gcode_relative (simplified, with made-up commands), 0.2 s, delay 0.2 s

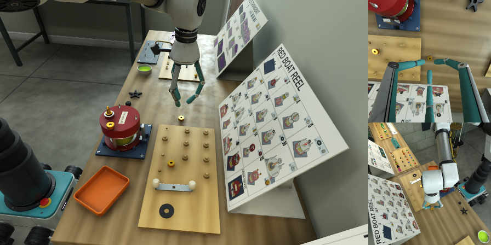R 636 113 89, 0 0 -100, 42 91 0, 29, tips 0 -21 200, 18 10 200, -18 10 199. Base. Camera 662 -470 530, -2 73 -68, 99 8 6

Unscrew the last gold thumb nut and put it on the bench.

G91 G1 X-34.2 Y-30.9 Z15.4 A0.1 B-0.2 C-19.5 S29.0
